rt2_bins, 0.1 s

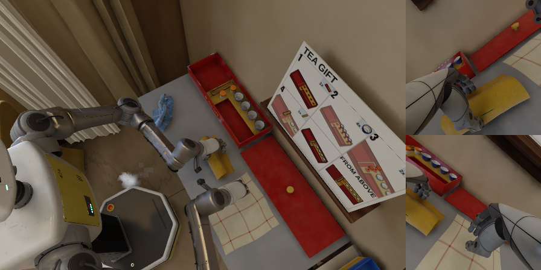R 595 -206 108, 0 0 -100, 100 1 0, 20, tips 16 33 134, 25 69 136, 6 69 135, -12 69 131. L 618 -3 37, 5 1 -100, -100 -1 -5, 66, tips 12 -9 134, 25 -91 136, 7 -92 136, -12 -92 132. Base. Camera 448 -347 1169, 14 37 -92, 88 -48 -6

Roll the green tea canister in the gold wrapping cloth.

0 128 128 128 128 128 128 206 128 128 128 128 128 128 128 128 128 128 128 128 128 128 128 128 114 128 100 128 128 128 128 128 128 128 128 128 128 128 128 128 128 128
